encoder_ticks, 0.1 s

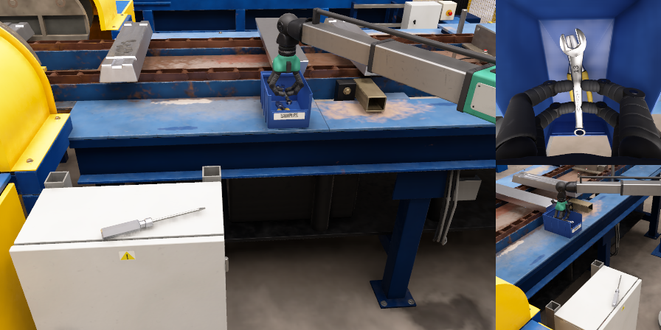R joints 60 256 264 0 -90 119, 548 -868 1027, 0 0 -100, -100 -1 0, 8, tips 18 -13 130, 18 11 130, -18 11 130, -18 -12 130. Torso joints 943. Camera 802 620 1644, -7 -85 -52, -100 8 0
2731,256,264,2045,1026,3406,8,18,-13,130,18,11,130,-18,11,130,-18,-12,130,943

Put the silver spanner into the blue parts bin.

2731,256,264,2045,1026,3406,0,18,-12,130,18,8,129,-18,7,128,-18,-7,128,914
